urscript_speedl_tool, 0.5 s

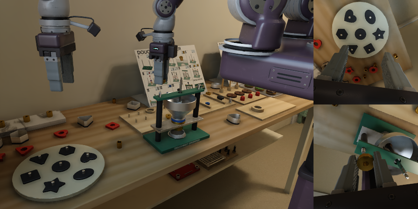R 23 229 774, 0 100 0, 41 0 91, 29. L -233 190 586, 0 100 0, -6 0 -100, 60. Base. Camera 480, 1 38 92, 100 -3 0

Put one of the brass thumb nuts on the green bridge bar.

speedl(in_tool([0.001, -0.006, 0.036, 0.00, -0.01, -0.02]), a=5) # right
rq_move(192) # right
speedl(in_tool([0.000, 0.000, 0.000, 0.00, 0.00, 0.00]), a=5) # left
rq_move(92) # left
set_base([0.000, 0.000, 0.000])
